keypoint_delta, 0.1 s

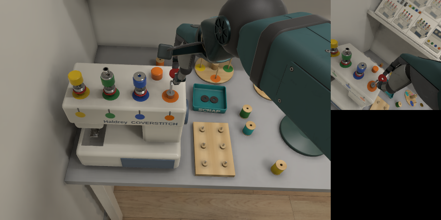R 37 375 358, -20 98 1, -9 -3 100, 13, tips 17 27 124, 15 64 125, 7 45 62. Base. Camera 687, 3 82 57, 100 -4 0

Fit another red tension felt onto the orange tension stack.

R493512497496500513498500488t499510498i502490498m500500500 B500500500
